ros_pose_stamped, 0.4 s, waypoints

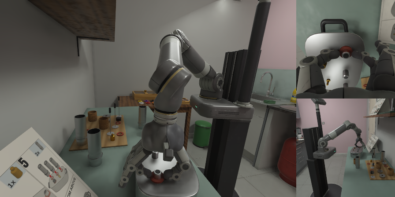R 416 561 105, 5 0 -100, 100 -1 5, 33, tips 0 -29 158, 30 94 176, 0 27 161, -30 94 176. Base. Camera 446 896 419, 2 -97 -24, -100 -3 4
pose: {position: {x: 0.4160, y: 0.5611, z: 0.1047}, orientation: {x: 0.710, y: 0.704, z: 0.019, w: 0.018}}
gripper: {position: 0.0328}
thumb: {thumb_x: 0.0000, thumb_y: -0.0287, thumb_z: 0.1577}
index: {index_x: 0.0303, index_y: 0.0944, index_z: 0.1761}
middle: {middle_x: 0.0000, middle_y: 0.0274, middle_z: 0.1611}
ring: {ring_x: -0.0303, ring_y: 0.0944, ring_z: 0.1762}
base: {forward: 0.0000, left: 0.0000, turn_left: 0.000}

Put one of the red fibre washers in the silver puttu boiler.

pose: {position: {x: 0.4161, y: 0.5613, z: 0.1015}, orientation: {x: 0.710, y: 0.704, z: 0.019, w: 0.018}}
gripper: {position: 0.0179}
thumb: {thumb_x: 0.0000, thumb_y: -0.0247, thumb_z: 0.1557}
index: {index_x: 0.0303, index_y: 0.0952, index_z: 0.1760}
middle: {middle_x: 0.0000, middle_y: 0.0204, middle_z: 0.1581}
ring: {ring_x: -0.0303, ring_y: 0.0942, ring_z: 0.1762}
